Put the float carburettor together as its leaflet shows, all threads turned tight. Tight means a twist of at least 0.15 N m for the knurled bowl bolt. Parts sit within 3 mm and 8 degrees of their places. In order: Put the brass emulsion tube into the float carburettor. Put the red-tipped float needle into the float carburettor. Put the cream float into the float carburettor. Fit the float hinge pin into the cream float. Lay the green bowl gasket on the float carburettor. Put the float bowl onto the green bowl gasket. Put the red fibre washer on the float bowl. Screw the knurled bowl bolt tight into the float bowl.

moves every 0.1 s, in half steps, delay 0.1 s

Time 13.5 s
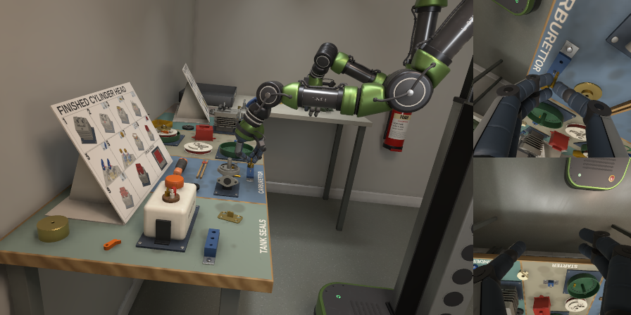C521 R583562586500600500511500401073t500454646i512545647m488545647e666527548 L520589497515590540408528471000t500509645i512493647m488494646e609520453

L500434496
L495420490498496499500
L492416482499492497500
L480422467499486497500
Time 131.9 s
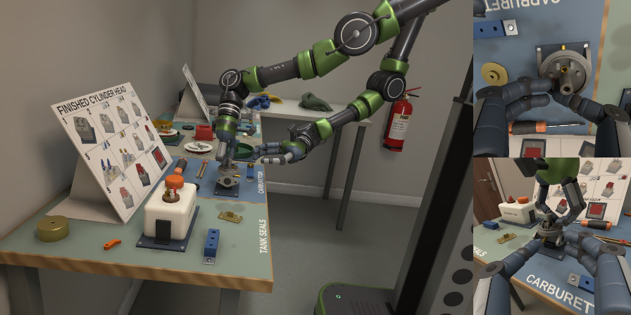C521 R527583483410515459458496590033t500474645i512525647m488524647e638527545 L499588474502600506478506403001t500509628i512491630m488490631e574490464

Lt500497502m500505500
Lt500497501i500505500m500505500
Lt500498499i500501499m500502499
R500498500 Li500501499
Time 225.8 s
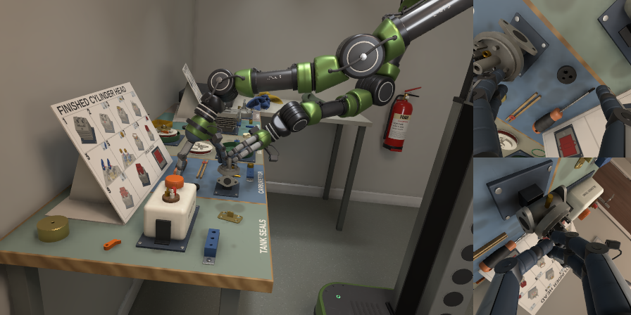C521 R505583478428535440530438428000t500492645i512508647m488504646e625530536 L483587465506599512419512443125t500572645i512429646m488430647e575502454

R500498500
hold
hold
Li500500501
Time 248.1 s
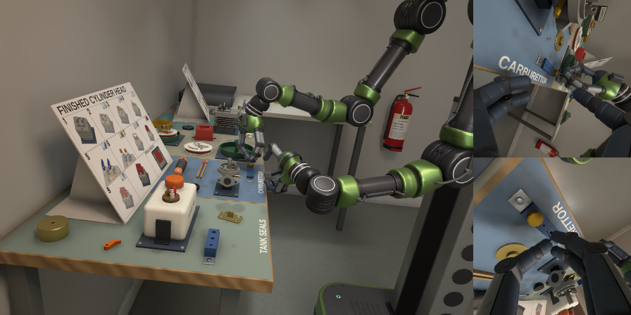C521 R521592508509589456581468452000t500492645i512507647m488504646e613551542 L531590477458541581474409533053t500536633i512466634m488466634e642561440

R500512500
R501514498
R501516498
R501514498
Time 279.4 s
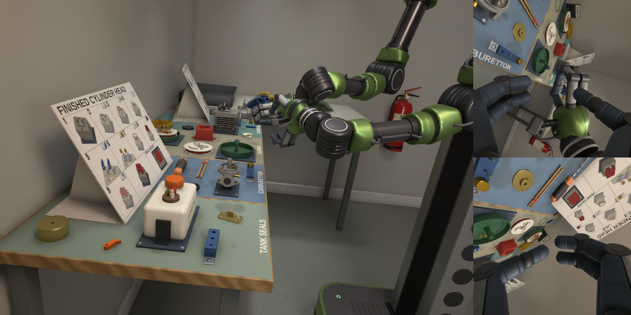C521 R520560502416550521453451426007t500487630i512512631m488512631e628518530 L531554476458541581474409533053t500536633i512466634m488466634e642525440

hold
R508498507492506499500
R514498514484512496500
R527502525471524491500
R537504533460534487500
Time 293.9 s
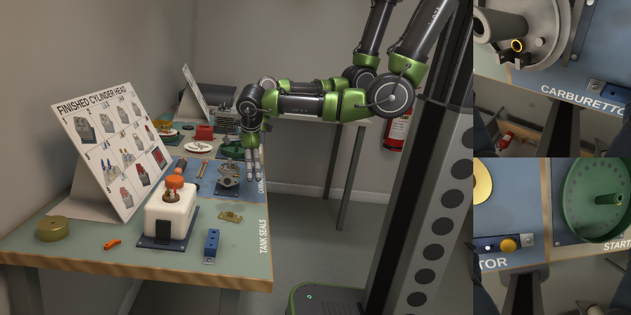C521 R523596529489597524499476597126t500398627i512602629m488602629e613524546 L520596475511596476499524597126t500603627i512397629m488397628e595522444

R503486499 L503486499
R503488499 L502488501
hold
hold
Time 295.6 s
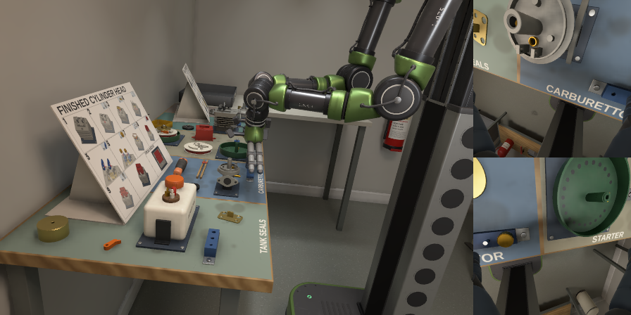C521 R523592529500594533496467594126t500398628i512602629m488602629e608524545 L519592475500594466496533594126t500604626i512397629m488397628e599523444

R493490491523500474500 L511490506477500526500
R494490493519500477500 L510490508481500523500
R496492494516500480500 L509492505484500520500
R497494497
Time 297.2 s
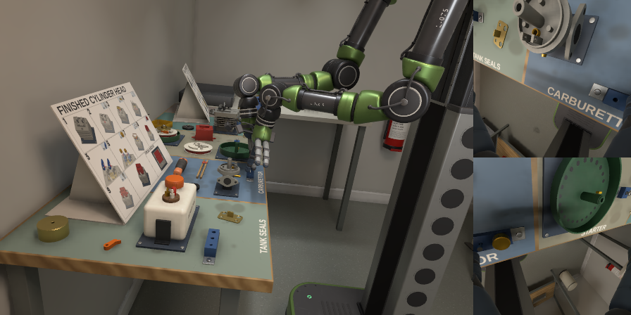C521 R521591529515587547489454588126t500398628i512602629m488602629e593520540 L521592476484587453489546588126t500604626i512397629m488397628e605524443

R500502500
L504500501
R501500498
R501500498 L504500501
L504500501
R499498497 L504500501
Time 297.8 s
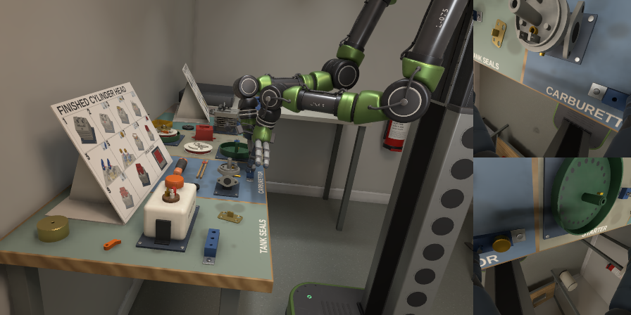C521 R521592529515587547489454588126t500398628i512602629m488602629e593520540 L521593477484587453489546588126t500604626i512397629m488397628e605524443

L504500501
L504500501t500499500
R501500498
hold
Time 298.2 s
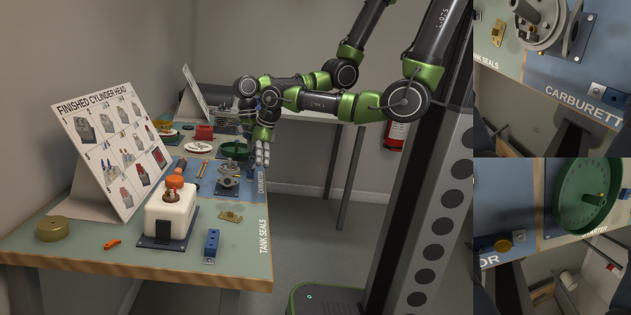C521 R521592529515587547489454588126t500398628i512602629m488602629e592520540 L521593477484587453489546588126t500603626i512397629m488397628e605524443

hold
Lt500503497
Lt500504497
Lt500505496
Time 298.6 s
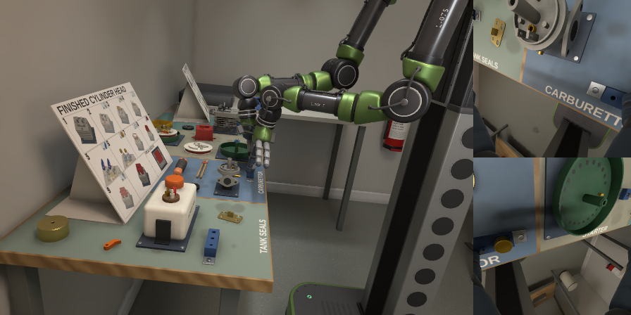C521 R521592529515587547489454588126t500398628i512602629m488602629e592520540 L521593477484587453489546588126t500600629i512397629m488397628e605524443

Lt500505496
R502498501
hold
Rt500498498
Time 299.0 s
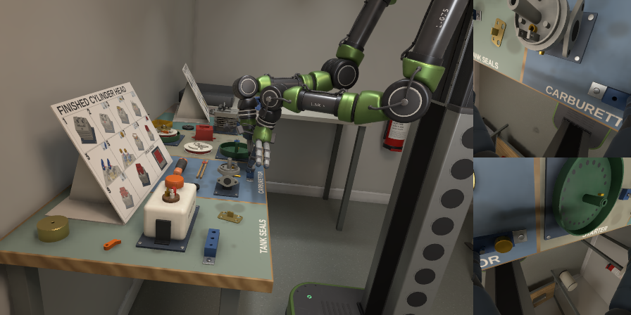C521 R521592529515587548489454588126t500398628i512602629m488602629e592520540 L521593477484587453488546588126t500604626i512397629m488397628e605524443

R502498501500502500500
Rt500497498 Lt500501499
hold
Rt500497498 Lt500500499
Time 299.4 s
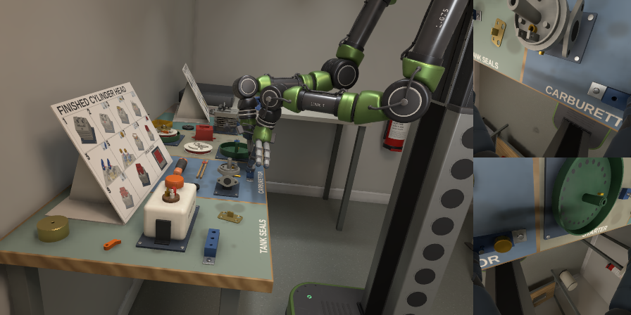C521 R521592529516587547489454588126t500397627i512602629m488602629e592520540 L521593477484587453488546588126t500604626i512397629m488397628e605524443

hold
Lt500500499
hold
Rt500500499 Lt500504496
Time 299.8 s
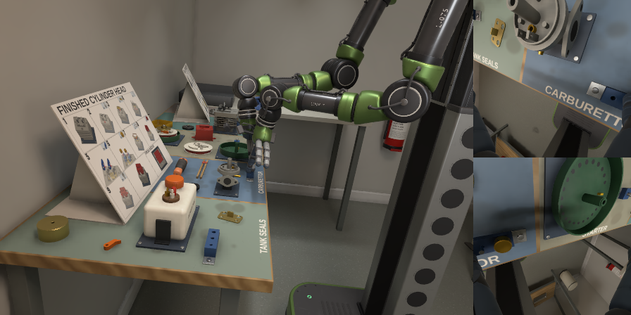C521 R521592529516587547489454588126t500395626i512602629m488602629e592520540 L521593477484587453488546588126t500600629i512397629m488397628e605524443

Rt500501499 Lt500506495
Rt500501500
Rt500499499 Lt500506495
Rt500496497
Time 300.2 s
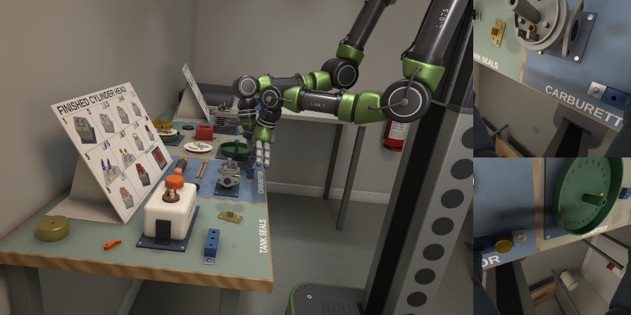C521 R521592529516587547489454588126t500400629i512602629m488602629e592520540 L521593477484587453489546588126t500604626i512397629m488397628e605524443

hold
hold
R503500499497500503500 L500500500501502496500t500499500
R504502500495500507500 L501502498505502493500t500498501
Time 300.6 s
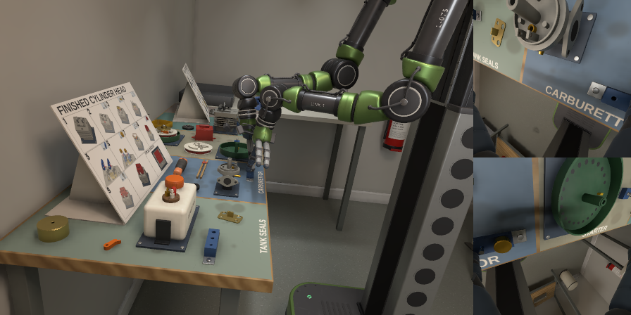C521 R521592529516587547489454588126t500398627i512602629m488602629e592520540 L521593477484587453489546588126t500606624i512397629m488397628e605524443

R506504502492500510500 L500504496508500490500t500499501
R507506503491500514500 L498506495509500486500t500502498
R507508503487500517500t500498498 L496508494513500483500
R507508503486500520500 L496508494513500482500
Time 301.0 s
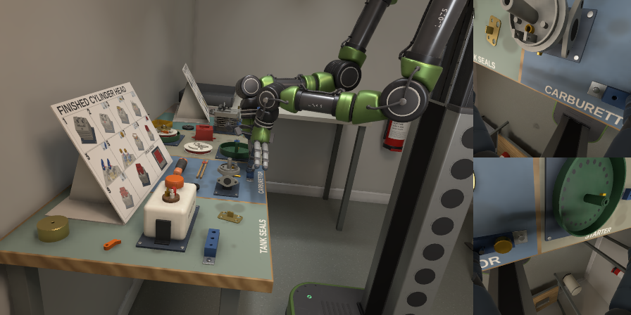C521 R521593529511589544492457590126t500398628i512602629m488602629e595521541 L521594477489589456491543590126t500603627i512397629m488397628e604524443

R509508504486500520500 L496510494514500480500
R509508504485500522500t500498498 L496512494514500480500
R507510503485500522500 L496512494515502478500
R507510503483500521500 L496512494514502480500
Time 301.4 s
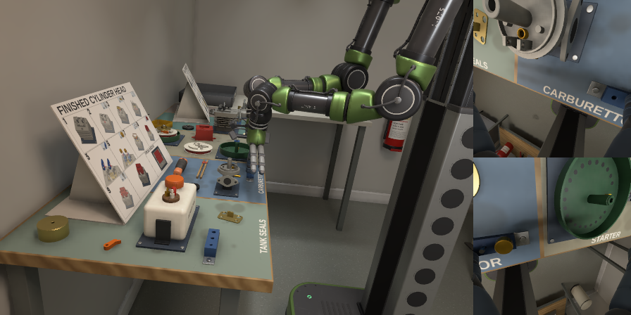C521 R522595529501593537495463593126t500397627i512602629m488602629e603523543 L520595476499593463495537593126t500602627i512397629m488397628e600523444

R507510503484500520500 L498510495514502480500t500503497
R507508503487502518500 L498508495513500482500
R506506502490502515500 L500508496512500485500
R506506502491502514500t500497498 L499506497509500488500
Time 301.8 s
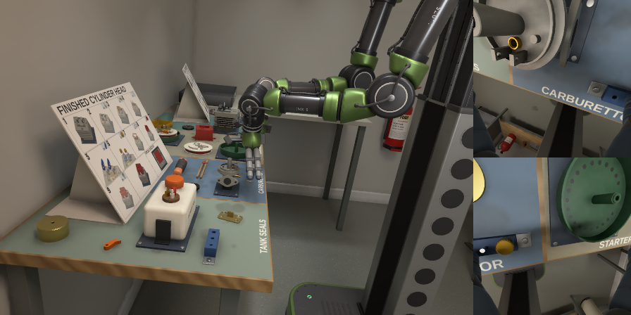C521 R523596530492595529499470595126t500397627i512602629m488602629e610524546 L520597475509595471499529596126t500602627i512397629m488397628e595522445

L501504498
Rt500498498 L503500499502502494500t500504497
R501498498 L503498499t500504496
R501496498t500500499 L503496499
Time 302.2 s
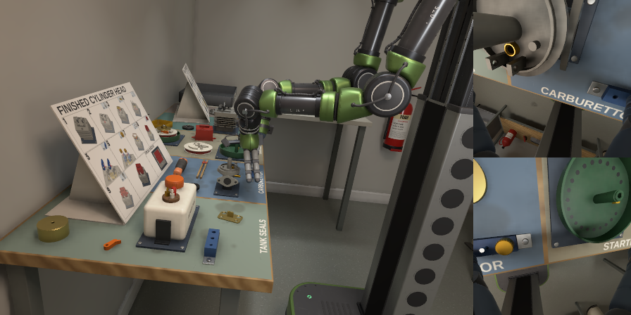C521 R523597530487596526500474596126t500396626i512602629m488602629e614524546 L520598475513596474500527596126t500604626i512397629m488397628e593522445

hold
R501496498t500500499 L503496499t500502498
R503496499
Rt500496496
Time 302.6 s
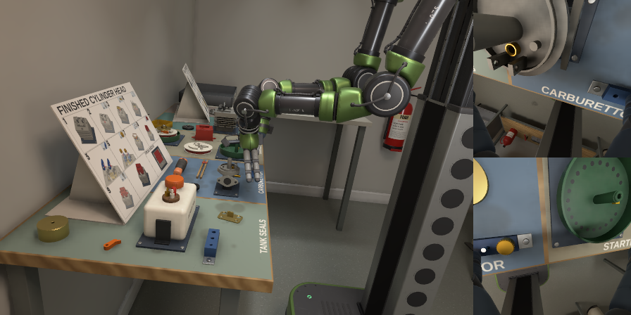C521 R523597530487596526500474596126t500399628i512602629m488602629e614524546 L520598475513596474500527596126t500603627i512397629m488397628e592522445

hold
Rt500494494 L502498501
Rt500493494
Lt500501499
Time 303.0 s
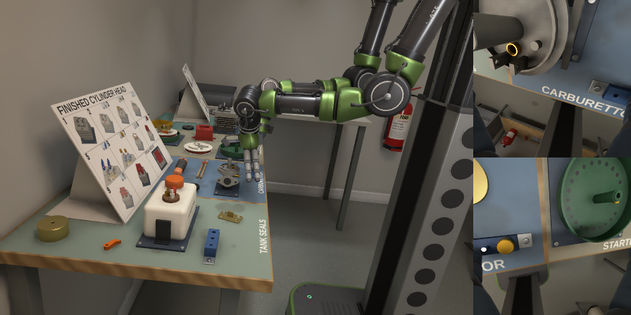C521 R523597529487596526501474596126t500400629i512602629m488602629e614524546 L520597475513596474500527596126t500604626i512397629m488397628e592522445

Rt500493493
Rt500495495
hold
hold
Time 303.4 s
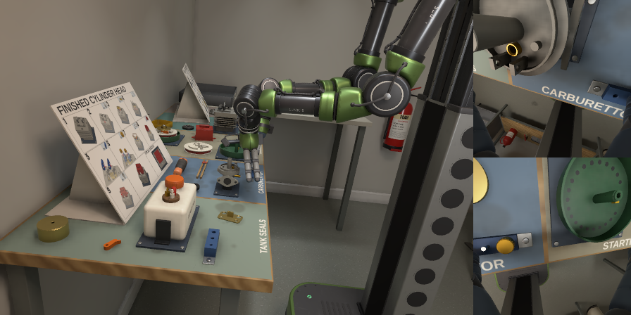C521 R523597530487596526500474596126t500397627i512602629m488602629e614524547 L520597475513596474500527596126t500604626i512397629m488397628e592522445

hold
Lt500501499
hold
R500498500
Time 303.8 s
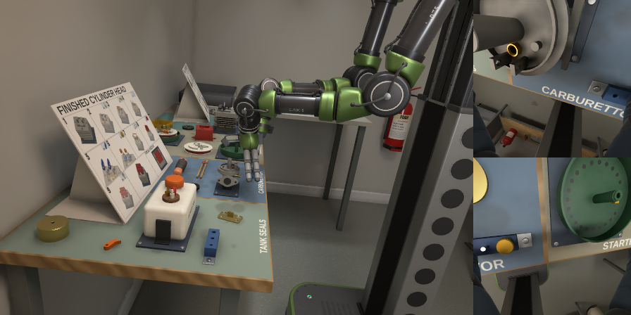C521 R523597530487596526500473596126t500396626i512602629m488602629e614524547 L520597475513596474500527596126t500603626i512397629m488397628e592522445

R500496500t500496496 L502496501t500501499
R500494500 L502494501
R500492500 L502492501
R500492500t500497497 L502492501
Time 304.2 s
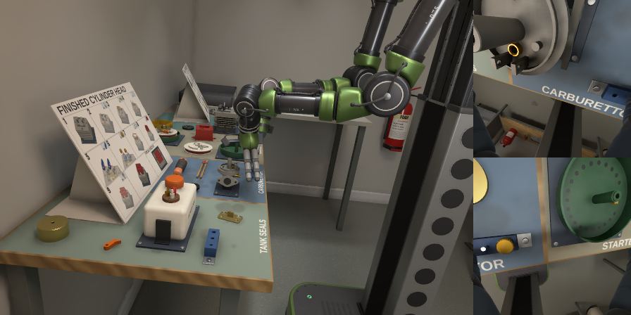C521 R523596530487596526500473596126t500396626i512602629m488602629e614524546 L520597475513596474500527596126t500603627i512397629m488397628e592522445

R500490500 L502492501
R500490500 L502490501
R502490501t500498498 L502488501
R502490501t500499498 L504488501
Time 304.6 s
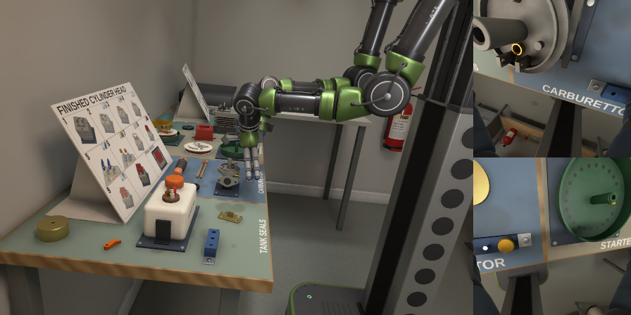C521 R523595530487596526500474596126t500395625i512602629m488602629e614524547 L519596475513596474500527596126t500603627i512397629m488397628e592522445

R502488501t500499499 L504488501
R502488501 L502490501
R500490500 L502490501
R501490498 L502492501
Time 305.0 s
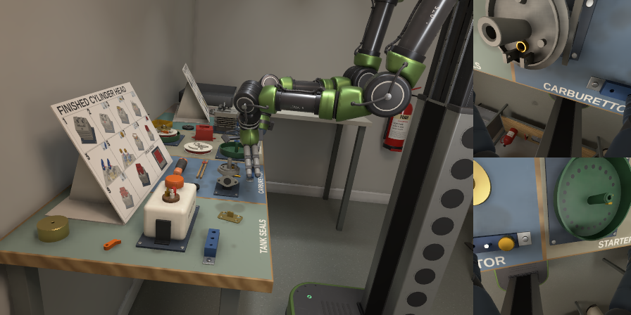C521 R523593530487596526500474596126t500396626i512602629m488602629e615524547 L519594475513596474500527596126t500603627i512397629m488397628e593522445

Rt500499499 L502492501
R501494498 L503494499
Rt500500499
hold
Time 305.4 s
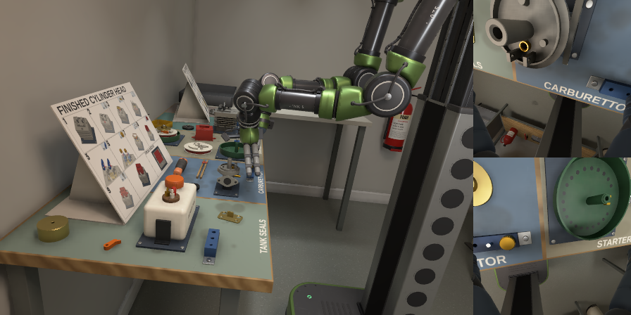C521 R523592530487596526500474596126t500396626i512602629m488602629e615524547 L519593475513596474500527596126t500603627i512397629m488397628e593522445

R502498501t500499499
L502498501
hold
Rt500497497
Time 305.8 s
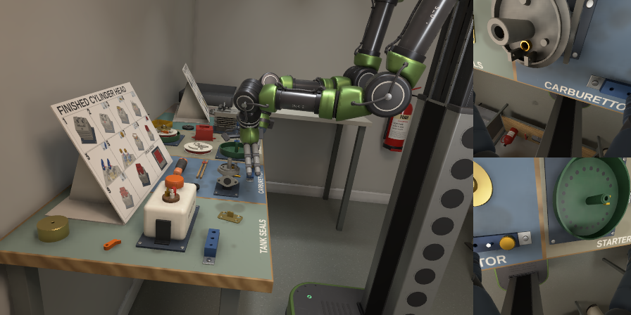C521 R523592530487596526500474596126t500398627i512602629m488602629e615524547 L519593475513596474500527596126t500603627i512397629m488397628e593522445

hold
hold
Rt500497497
hold
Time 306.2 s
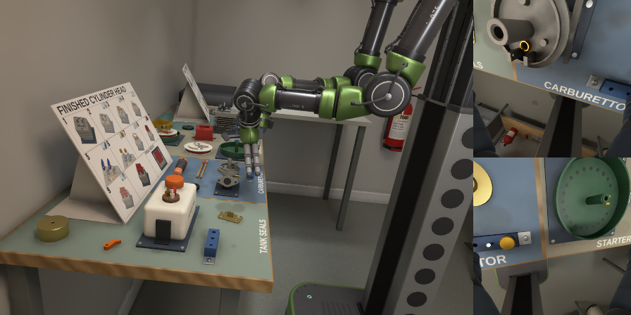C521 R523592530487596526500474596126t500398627i512602629m488602629e615524547 L519593475513596474500527596126t500603627i512397629m488397628e593522445

R500496500500500500500t500496496 L504494500502500501500
R498490499500498500500 L505488498502498501500
R493484497500494500500 L508482497500494500500
R489478496500490500500t500495496 L510478495500490500500
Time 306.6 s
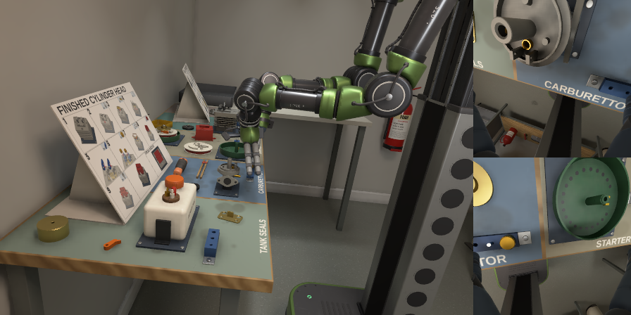C521 R522592530487596526500474596126t500398627i512602629m488602629e615524547 L520592475513596474499526597126t500603627i512397629m488397628e593522445

R483474494500486500500 L511476493500486500500
R478470491499484502500 L514472492500484500500
R475470488499480502500 L514470490500480500500
R471470487500476500500t500500499 L517470489500476500500
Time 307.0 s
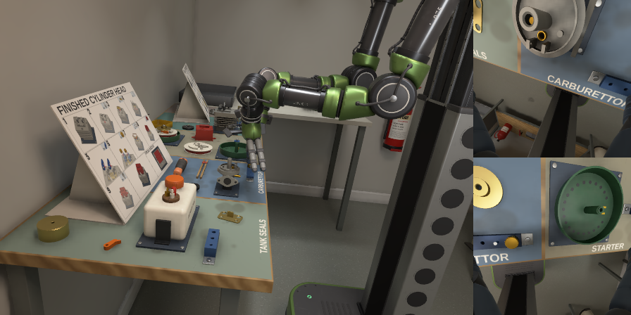C521 R520588529485596525492474596126t500394624i512602629m488602629e612524546 L521589474515596475492526596126t500603627i512397629m488397628e595523444

R464470482500472500500t500501500 L519472488500472500500
R461472479500470500500 L519472488500470500500
R458474476500468500500t500499498 L519472488500468500500
R455474472500466500500 L519474488500466500500
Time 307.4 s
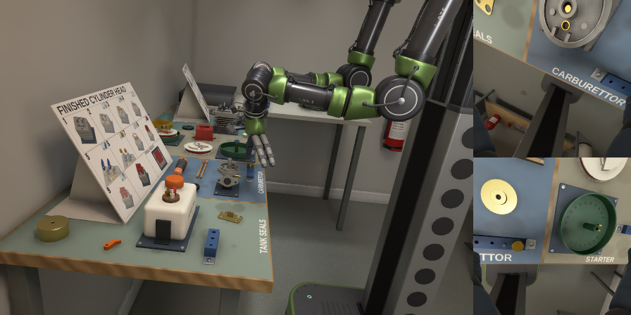C521 R514584526481596522478474594126t500399628i512602629m488602629e607523545 L524584472519596478478526594126t500603627i512397629m488397628e599523442

R452476469500464500500 L519476488500464500500
R451478466500462500500t500494494 L519480488500462500500
R452482463500460500500t500492493 L519482488500460500500
R452484463500462500500 L519484490500462500500
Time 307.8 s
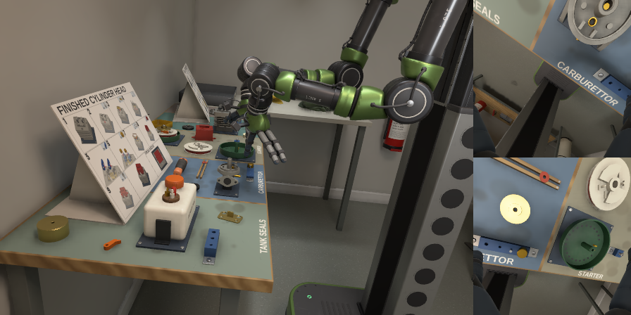C521 R506580521478596518460474588126t500401630i512602629m488602629e598522543 L526581471523596482460526588126t500603626i512397629m488397628e603524441

R455488461500462500500t500494494 L518488492500462500500
R455490460500464500500t500495496 L517490496500464500500t500500499
R460492459500466500500 L514492497500466500500
R463494462500468500500 L511494498500468500500t500501499
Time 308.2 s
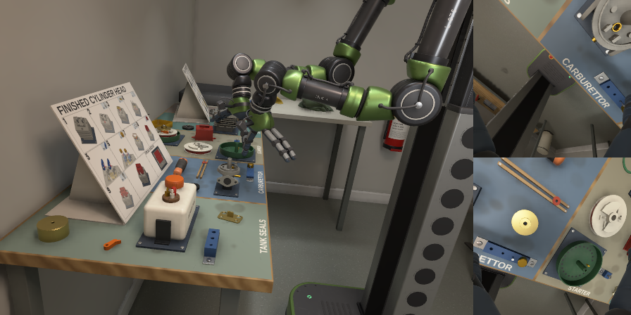C521 R499579515475596514443474578126t500396626i512602629m488602629e589518541 L529579470526596487443526578126t500601628i512397629m488397628e607524440

R468496466499472502500t500500499 L509496499500472500500t500504496
R473496470499476502500 L507496498500476500500t500506496
R483498478500482500500t500501500 L506498500500484500500t500505496
R490498486 L506498500500490500500t500504496
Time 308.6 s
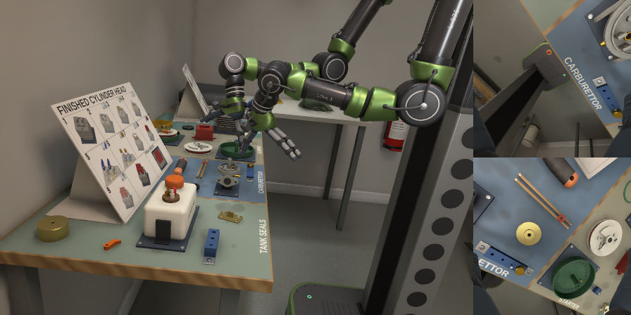C521 R494578510472596510432473568126t500398628i512602629m488602629e582515538 L530579469528596491432526568126t500603627i512397629m488397628e610525439

Rt500497497 Lt500501499
Rt500497498 Lt500499501
Rt500498498
Rt500499499
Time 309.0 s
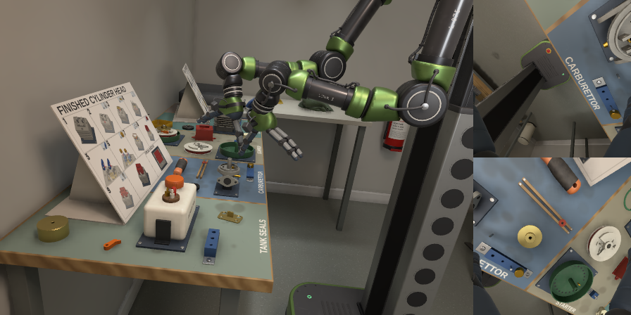C521 R493578509473596509430474566126t500397627i512602629m488602629e579514537 L530579469528596492430526566126t500604626i512397629m488397628e610525439

Lt500499501
hold
hold
hold
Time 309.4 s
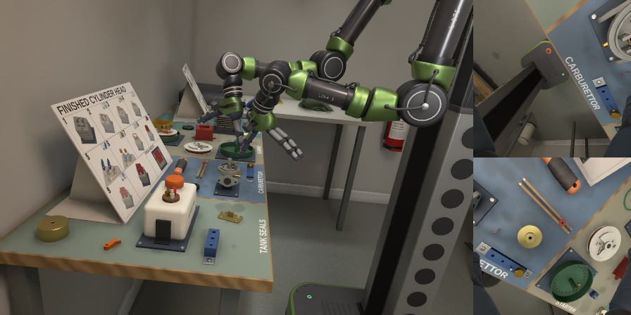C521 R493578509473596509430474566126t500398628i512602629m488602629e579514537 L530579469528596492430526566126t500603627i512397629m488397628e610525439

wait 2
Rt500503503i500496503m500496503
Rt500511509i500487509m500488509
Rt500521515i500478515m500478515
Rt500523514i500477514m500476514
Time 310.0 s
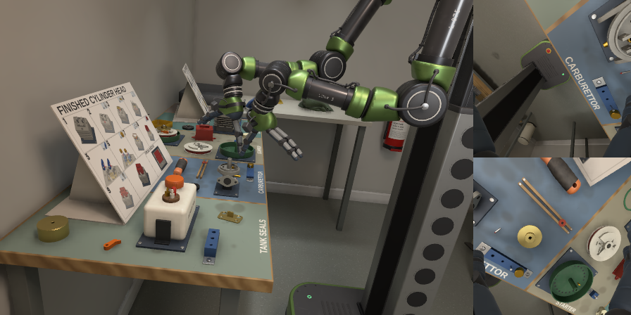C521 R493578509473596509430474566126t500401631i512598632m488598632e579514537 L530579469528596492430526566126t500603627i512397629m488397628e610525439

Rt500517510i500483510
hold
Ri500496502
hold
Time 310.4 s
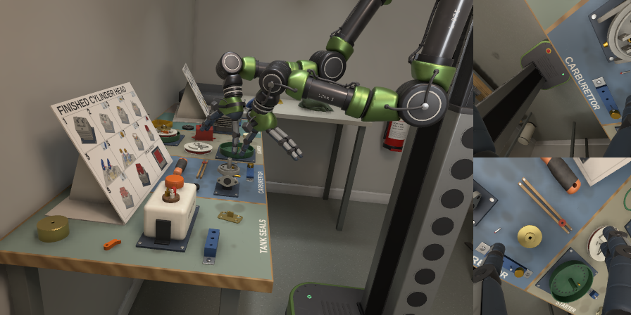C521 R493578509473596509430474566126t500425646i512575647m488575646e579514537 L530579469528596492430526566126t500603627i512397629m488397628e610525439

Rt500503500i500496500m500496501 L503498499
R503494503t500506502i500495501m500494502 L503494493
R502488505t500503500i500497500m500496501 L504486484
R503480508t500505501i500497501m500496501 L503472469
R503472510t500514504i500489503m500488503 L502458454502500501500
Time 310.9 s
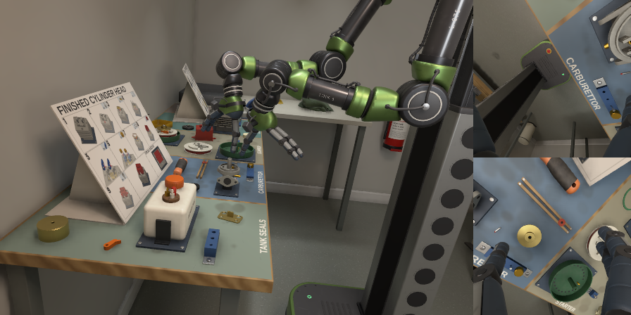C521 R493577509472596509430474566124t500429647i512570647m488570647e579514537 L530578468528596492430526566126t500603627i512397629m488397628e611525438

R503466510t500502499i500497499m500497499 L495446445507498503500
R503466510500496500500t500499498 L484440440518496505500
R504472506500492500500t500496497i500502498m500501498 L466442438530492505500
R506480500501488498500t500501498i500498499m500498499 L449448436545488506500
